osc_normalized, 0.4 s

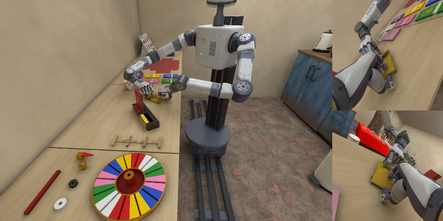R 550 -160 12, -9 40 -91, -20 89 41, 18, tips 17 24 106, 17 70 108, 6 44 74, -10 40 66, -21 39 60. L 501 -57 6, 5 -25 -97, -20 95 -25, 12, tips 18 -28 106, 17 -66 108, 7 -44 75, -9 -40 66, -21 -39 59. Base. Camera 1094 689 525, -53 -65 -54, -76 65 -4

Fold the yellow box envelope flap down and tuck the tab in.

[-0.006, 0.028, 0.000, 0.010, 0.000, -0.001, 0.63, 0.000, 0.000, 0.000, 0.000, 0.000, 0.000, 0.000, 0.000, 0.000, 0.000, 0.000, 0.000, 0.000, 0.000, 0.000, -0.007, -0.001, 0.024, -0.001, 0.005, 0.016, 0.72, 0.000, 0.000, 0.000, 0.000, 0.000, 0.000, 0.000, 0.000, 0.000, 0.000, 0.000, 0.000, 0.000, 0.000, 0.000, 0.000, 0.000, 0.000]
